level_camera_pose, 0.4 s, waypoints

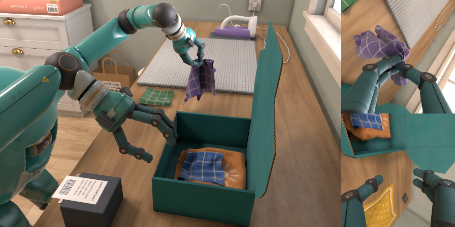R -28 379 484, 75 64 -16, 63 -77 -13, 60, tips 0 -39 145, 12 38 147, -12 38 147. L 101 397 1003, 52 76 39, 60 -65 47, 0, tips 0 4 144, 12 -2 146, -12 -4 147. Base. Camera 1382, 0 53 85, 100 0 0
R493595371575564484563423487060t500500500i500500500m500500500 L525599501552576539560435547000t500500500i500500500m500500500 B500500500

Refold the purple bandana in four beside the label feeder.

L525598497556575535563434541000t500473481i500523487m500525485
